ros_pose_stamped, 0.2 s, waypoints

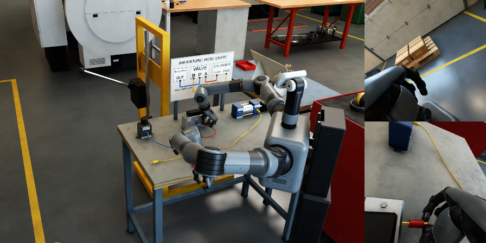R 511 -438 33, 30 -4 -95, -92 -27 -28, 0, tips 16 36 106, 25 54 109, 6 45 63, -14 43 56. L 352 200 99, 3 1 -100, 87 -49 2, 13, tips 17 -26 108, 26 -67 109, 6 -43 75, -13 -40 67. Base. Camera 55 1385 1070, 28 -83 -48, -94 -33 3
right_pose: {position: {x: 0.5106, y: -0.4383, z: 0.0327}, orientation: {x: -0.786, y: 0.598, z: -0.134, w: 0.078}}
right_gripper: {position: 0.0000}
right_thumb: {thumb_x: 0.0160, thumb_y: 0.0364, thumb_z: 0.1065}
right_index: {index_x: 0.0246, index_y: 0.0542, index_z: 0.1090}
right_middle: {middle_x: 0.0056, middle_y: 0.0449, middle_z: 0.0633}
right_ring: {ring_x: -0.0135, ring_y: 0.0427, ring_z: 0.0563}
left_pose: {position: {x: 0.3522, y: 0.1999, z: 0.0988}, orientation: {x: 0.863, y: 0.505, z: 0.017, w: 0.002}}
left_gripper: {position: 0.0126}
left_thumb: {thumb_x: 0.0172, thumb_y: -0.0260, thumb_z: 0.1076}
left_index: {index_x: 0.0258, index_y: -0.0667, index_z: 0.1087}
left_middle: {middle_x: 0.0056, middle_y: -0.0435, middle_z: 0.0747}
left_ring: {ring_x: -0.0131, ring_y: -0.0404, ring_z: 0.0666}
base: {forward: 0.0000, left: 0.0000, turn_left: 0.000}

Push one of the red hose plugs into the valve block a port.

right_pose: {position: {x: 0.5178, y: -0.4454, z: 0.0335}, orientation: {x: -0.786, y: 0.598, z: -0.135, w: 0.078}}
right_thumb: {thumb_x: 0.0187, thumb_y: 0.0419, thumb_z: 0.1041}
right_index: {index_x: 0.0246, index_y: 0.0477, index_z: 0.1054}
right_ring: {ring_x: -0.0134, ring_y: 0.0428, ring_z: 0.0562}
left_pose: {position: {x: 0.3515, y: 0.2009, z: 0.0989}, orientation: {x: 0.862, y: 0.506, z: 0.023, w: 0.004}}
left_gripper: {position: 0.0127}
left_thumb: {thumb_x: 0.0173, thumb_y: -0.0258, thumb_z: 0.1076}
left_index: {index_x: 0.0263, index_y: -0.0667, index_z: 0.1087}
left_middle: {middle_x: 0.0056, middle_y: -0.0443, middle_z: 0.0739}
left_ring: {ring_x: -0.0133, ring_y: -0.0412, ring_z: 0.0664}
base: {forward: -0.0006, left: 0.0000, turn_left: 0.000}
